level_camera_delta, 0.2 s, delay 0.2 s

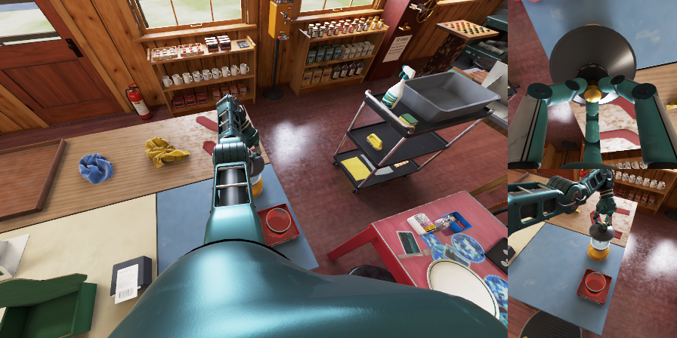R -25 631 521, 1 100 0, -90 1 43, 19, tips 0 -17 151, 16 9 151, -16 9 151. Camera 1710, 0 81 58, 100 0 0

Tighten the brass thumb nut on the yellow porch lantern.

R499498501501489501499t500499500i501500500m499500500
